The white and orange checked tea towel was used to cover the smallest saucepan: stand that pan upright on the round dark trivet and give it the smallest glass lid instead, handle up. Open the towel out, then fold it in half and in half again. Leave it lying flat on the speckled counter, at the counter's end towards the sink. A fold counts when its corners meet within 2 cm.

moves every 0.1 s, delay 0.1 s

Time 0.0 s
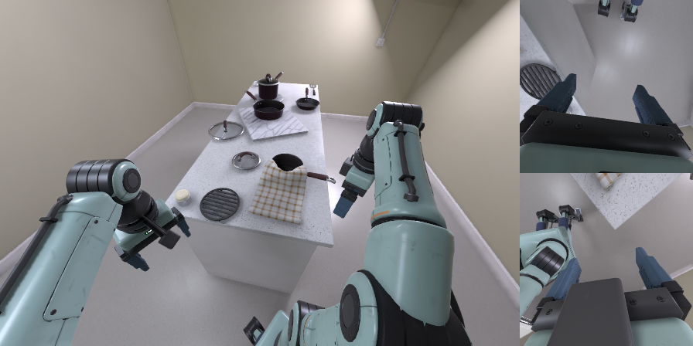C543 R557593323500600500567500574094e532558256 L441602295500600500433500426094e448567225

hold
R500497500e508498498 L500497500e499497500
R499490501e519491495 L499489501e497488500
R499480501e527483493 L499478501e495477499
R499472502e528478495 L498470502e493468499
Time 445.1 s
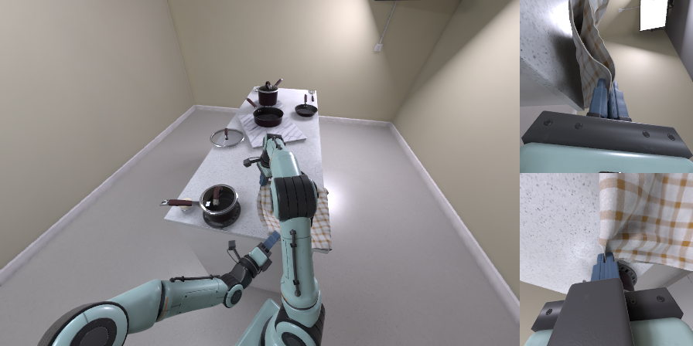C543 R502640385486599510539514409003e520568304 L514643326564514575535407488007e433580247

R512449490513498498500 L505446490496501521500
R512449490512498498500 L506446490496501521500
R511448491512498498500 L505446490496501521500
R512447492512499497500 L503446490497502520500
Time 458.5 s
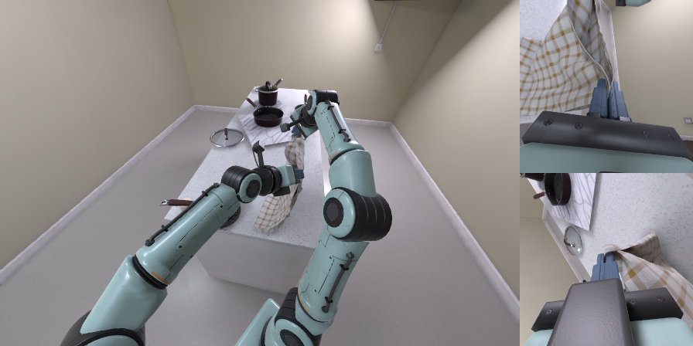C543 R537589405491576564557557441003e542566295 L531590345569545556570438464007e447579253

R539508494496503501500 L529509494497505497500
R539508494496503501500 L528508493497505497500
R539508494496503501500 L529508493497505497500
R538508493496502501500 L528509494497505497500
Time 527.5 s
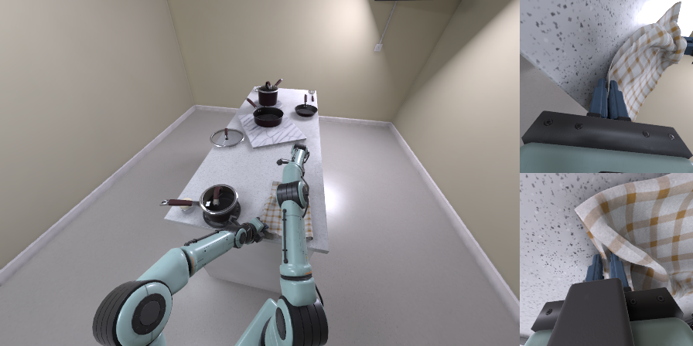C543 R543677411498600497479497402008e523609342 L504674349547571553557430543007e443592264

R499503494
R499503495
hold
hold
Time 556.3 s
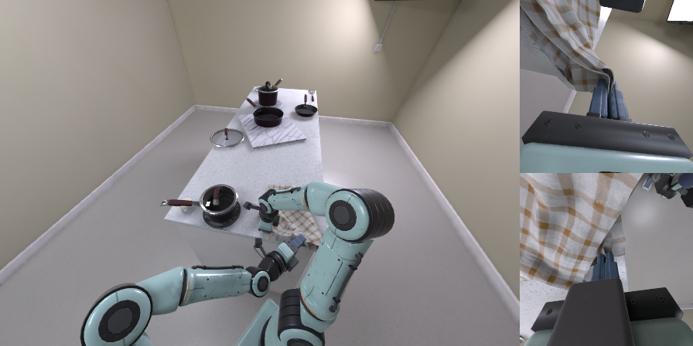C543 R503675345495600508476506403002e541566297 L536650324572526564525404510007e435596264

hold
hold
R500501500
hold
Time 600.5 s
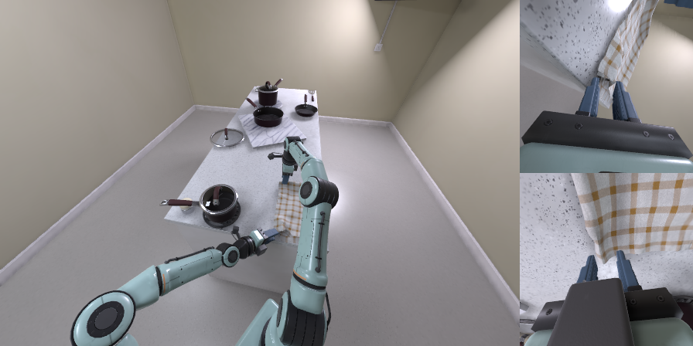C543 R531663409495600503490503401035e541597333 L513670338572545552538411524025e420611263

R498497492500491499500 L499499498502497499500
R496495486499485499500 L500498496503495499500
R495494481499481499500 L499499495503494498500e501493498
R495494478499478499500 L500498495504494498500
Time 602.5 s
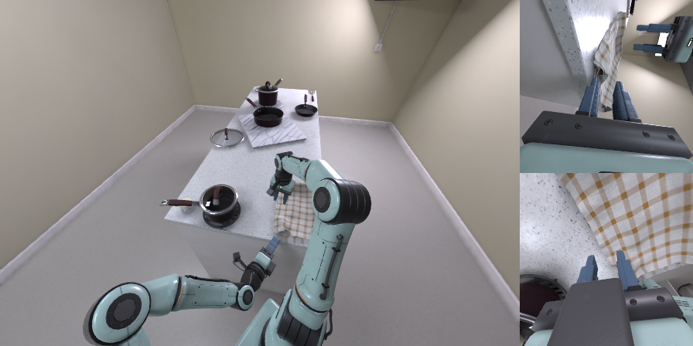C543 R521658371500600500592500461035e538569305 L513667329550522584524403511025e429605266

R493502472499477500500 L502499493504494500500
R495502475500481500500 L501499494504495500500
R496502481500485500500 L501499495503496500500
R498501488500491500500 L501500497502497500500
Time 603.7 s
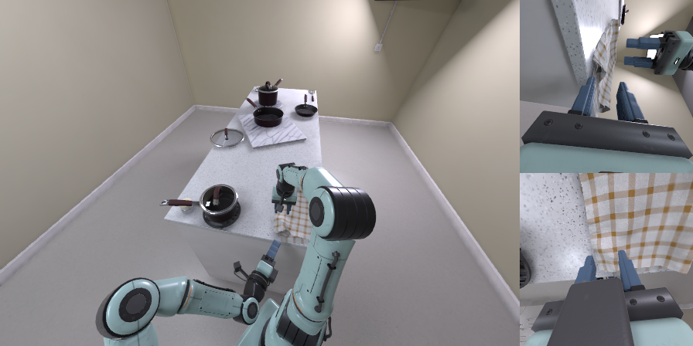C543 R525661359500600499599500485043e533564295 L512667325547516587519402508044e429607267

R536509488500504500500 L489500489499506495506e474507488
R535511489500504500500 L489500489499506495500e474509487
R532514490500504500500 L490500489500506494503e475511487
R525518492 L491500490501506494500e478510489
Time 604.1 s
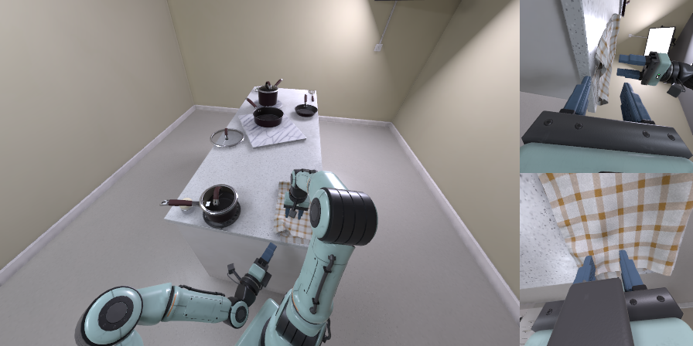C543 R537664355500600499598500481043e533563293 L508667321554514583514401507053e421609263

R518521494500502500503 L493500492501505495500e482511491
R511521497 L495500493501505495500e485510493
R507519499 L496500495501504496500e488509495
R504513499 L497501497e493507497
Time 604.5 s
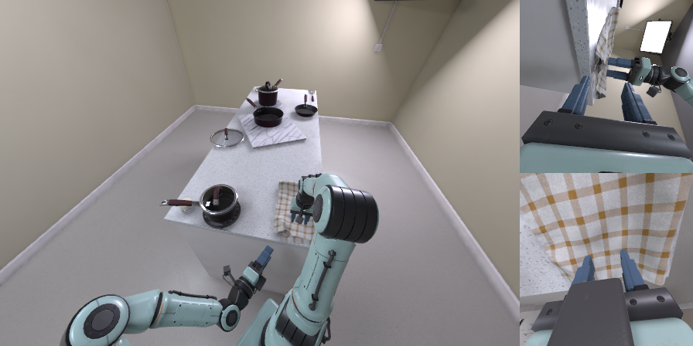C543 R541671353500600499598500479046e535564295 L506667318559510580509401506053e416612261

L499500499501501499500
hold
L500500500
hold
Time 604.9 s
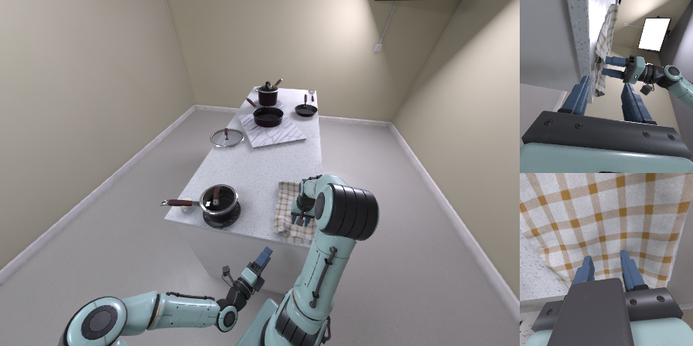C543 R542673353500600499598500479046e536565297 L506667318560508579507400505053e414614260

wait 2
R500502500
R500505500
R500508500
R500509500
R500509500
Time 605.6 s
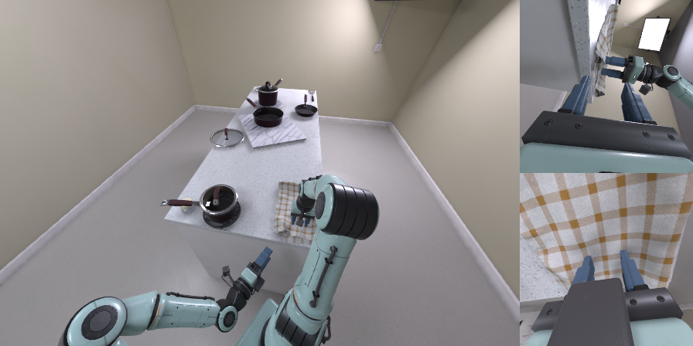C543 R542675353500600500598500479046e537566298 L506667318560508579507400505053e414614260

R500508500
hold
R500502500500500500497
R500502500500500500509
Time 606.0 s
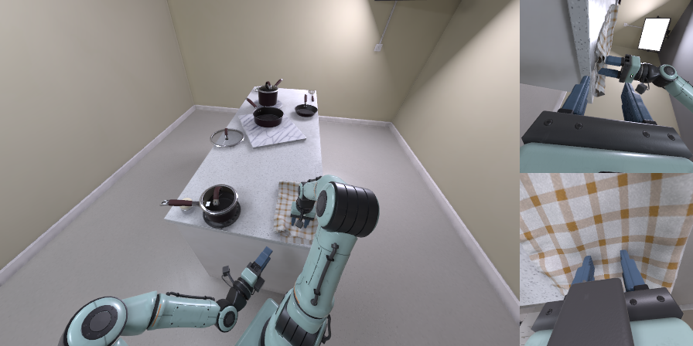C543 R542677353500600500598500479046e538567299 L506667318560508579507400505053e414614260

hold
hold
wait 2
R499502496
R497502492
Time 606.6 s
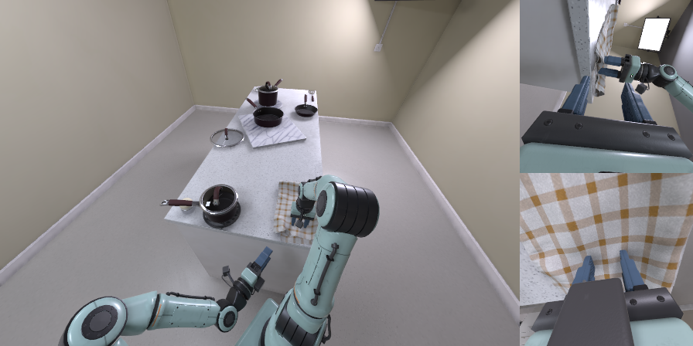C543 R542677353500600500598500479045e538566299 L506667318560508579507400505053e414614260

R495502487
R493502484
R493502482
R492502482
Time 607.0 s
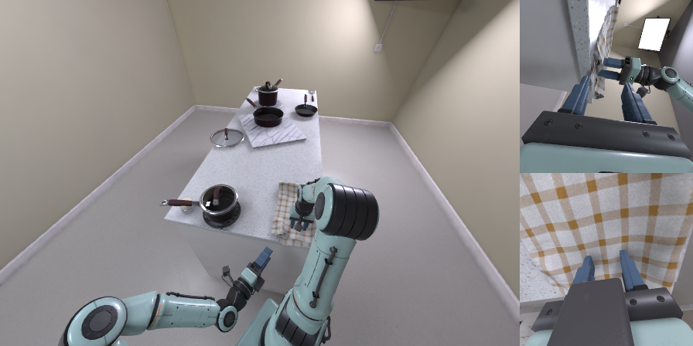C543 R540677349500600500598500479045e535565296 L506667318560508579507400505053e414614260

R492502481
R492502481
R492502481
R492502482e489496490
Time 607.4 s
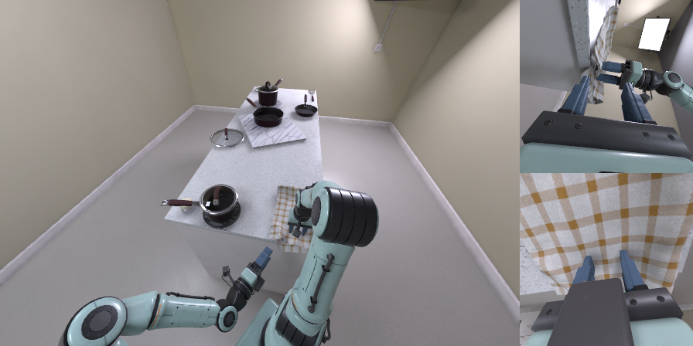C543 R538677344500600500598500479045e533563293 L506667318560508579507400505053e414614260

R492502483
R494502485
R496502489
hold
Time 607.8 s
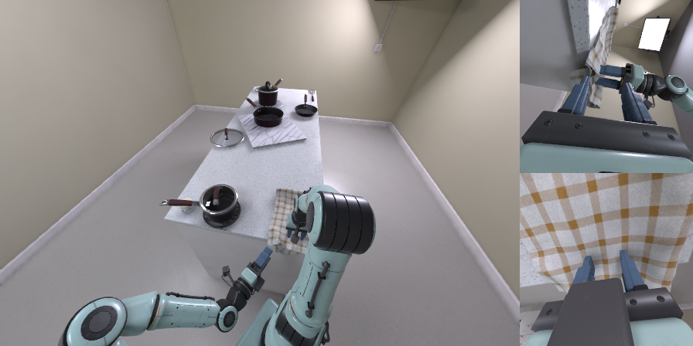C543 R536677338500600500598500479045e529562289 L506667318560508579507400505053e414614260

hold
hold
L500500500
L500500500500500500503
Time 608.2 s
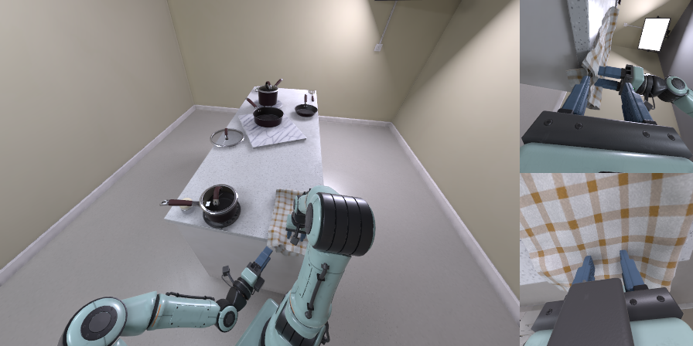C543 R535677338500600500598500479045e529561289 L506667318560508579507400505053e414614260

R499502498 L499502501498500497500
L499504501497499494500
R499502497 L498506502495499491500
R499502496 L498507502495499490500
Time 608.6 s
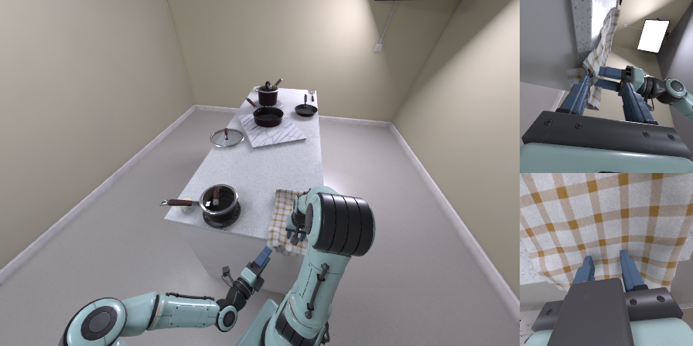C543 R535677338500600500598500479045e529561289 L506668318560507580502400508056e413617260

R499502496 L497507502494499489500
R499502496 L498508502494499489500
L498508502493499489500
R500502496 L498508502494500489500
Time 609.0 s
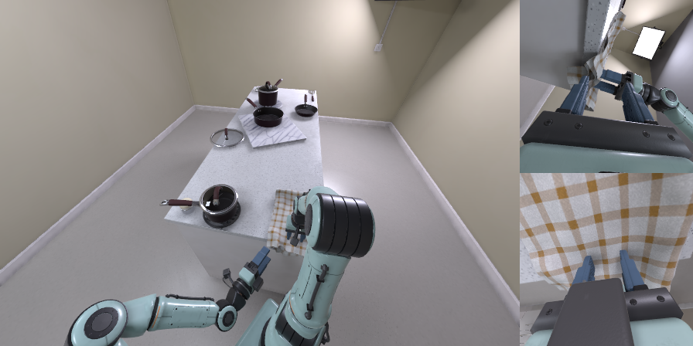C543 R535677337500600500598500479045e528561288 L505670319560505580489402515056e410623260

L497508502494500489500
R499502496 L497508502494499489503
R499502496 L498508502494499489500
L498508502494499489500
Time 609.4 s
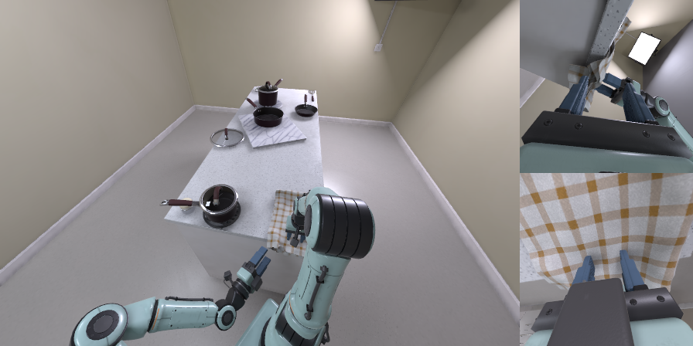C543 R535677336500600500598500479045e528561288 L504673320560503580476405522059e408629259

R500502496 L498508502494499488500
L497508502493499488500e492523494
R499502496 L498508502493499489500
L498507502494499489500
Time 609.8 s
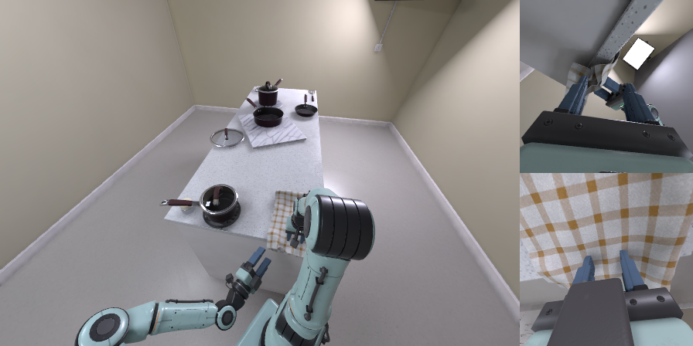C543 R535677335500600500598500479045e528561287 L503675320559501580465411528059e406635258

R499502496 L498507502495499490500
L498506501495499491500
L498504501497500494500
L499502500498500497500
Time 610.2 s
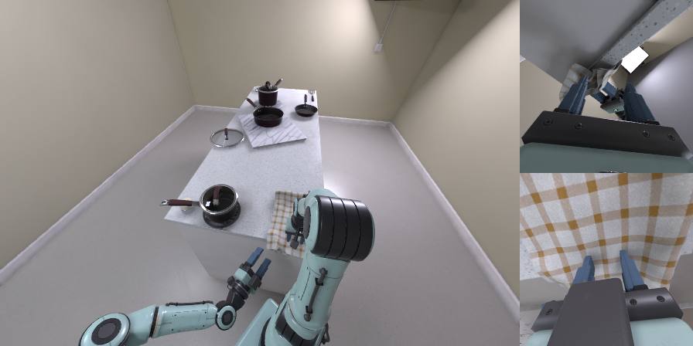C543 R535677335500600500598500479045e528561287 L502678321559500581454418533059e404642256

hold
hold
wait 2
L503502503500500497500
L505504506501499494500
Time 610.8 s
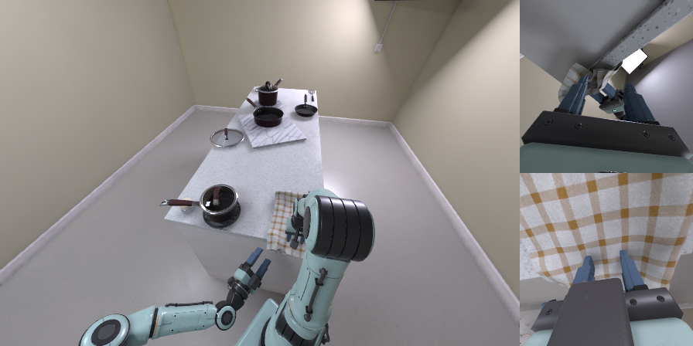C543 R535677335500600500598500479045e527561287 L502678321559500581453418534059e404643256

L508507510501498490500
L510508513501497487500
L511507513501497487500
L511506513500498489500
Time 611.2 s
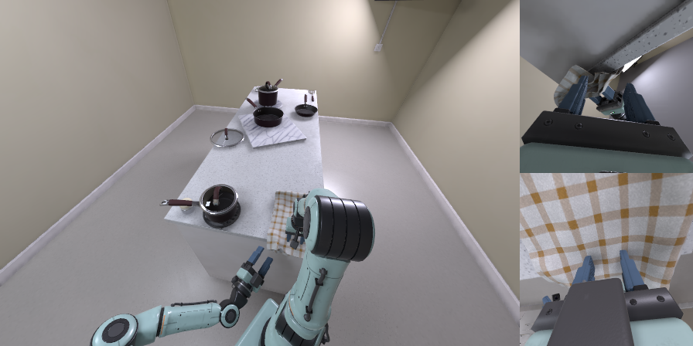C543 R535677335500600500598500479045e527561287 L505680324556492582443424532059e408654257

L509502512500498493500
L508500512
L506498512
L505498510
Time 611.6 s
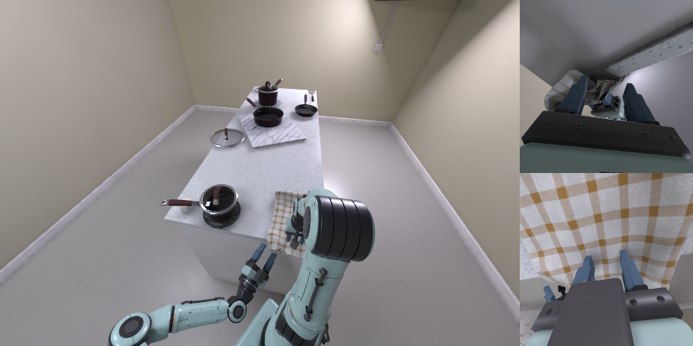C543 R535677335500600500598500479045e527561287 L508681328554488583436429530059e411659259

L503498507
hold
hold
hold
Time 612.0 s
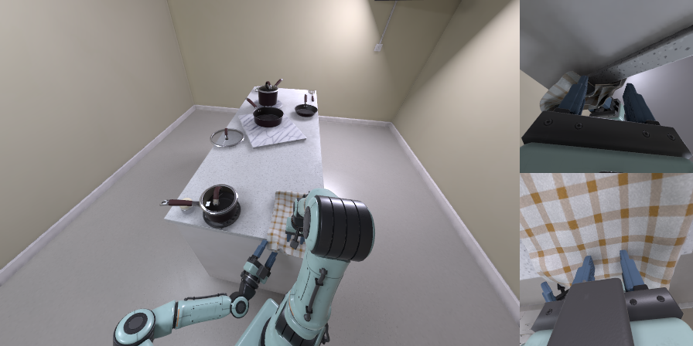C543 R535677335500600500598500479045e527561287 L509680331554488583436429530059e412658260

L500499502
L499497504500499501496
L499495506500498502500
L499494506500497502491
L499493506500496502500
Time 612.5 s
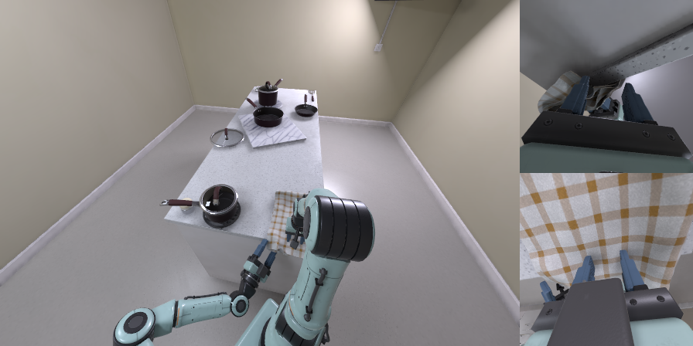C543 R535677335500600500598500479045e527561287 L509679332553488584437428530050e413656261

L498492506499496501494
L497492506499496502500e501494502
L496492505499497502496
L496493503500497502500
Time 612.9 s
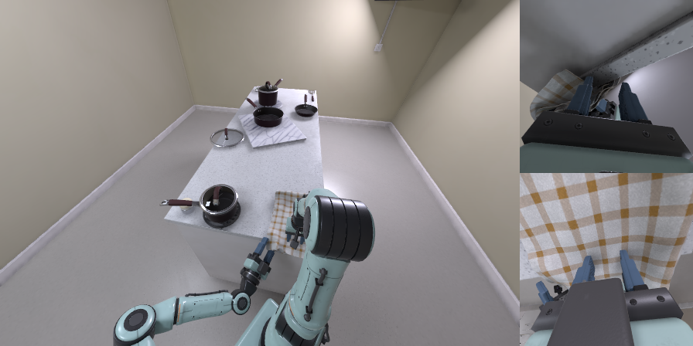C543 R535677335500600500598500479045e527561286 L508677334549490587437427527040e413654262

L497493503500497501500
L498495502500498501500
hold
hold
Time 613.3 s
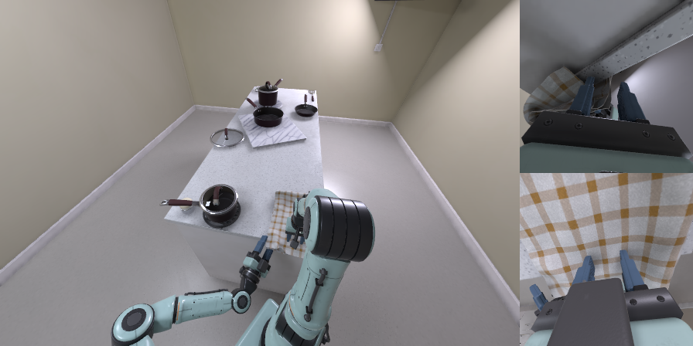C543 R535677335500600500598500479045e527561286 L507675335547491588437426526040e413653263

hold
hold
hold
hold
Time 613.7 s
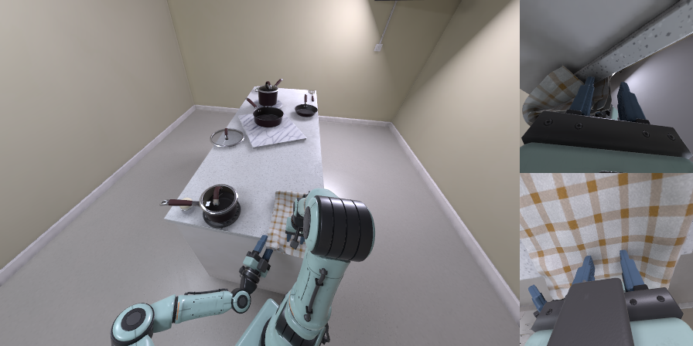C543 R535677335500600500598500479045e527561287 L507674335547491588438426526040e413652263

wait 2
L501502500500500500492
L502503499500500500480
L504505498
L505506498500500500469
L505506498
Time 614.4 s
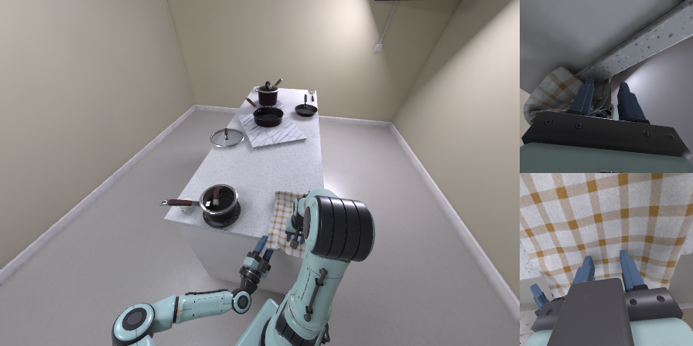C543 R535677335500600500598500479045e527561287 L508675334547491588438426526040e413653263

L504505499500500500480
L503504499
L503504499
hold
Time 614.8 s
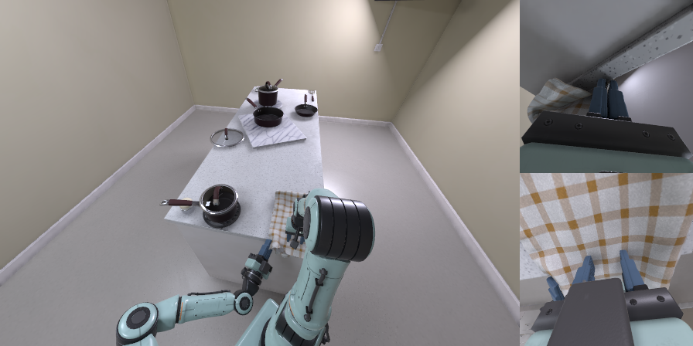C543 R535677335500600500598500479045e527561287 L509677334547491588437426525007e415655264

hold
hold
hold
hold
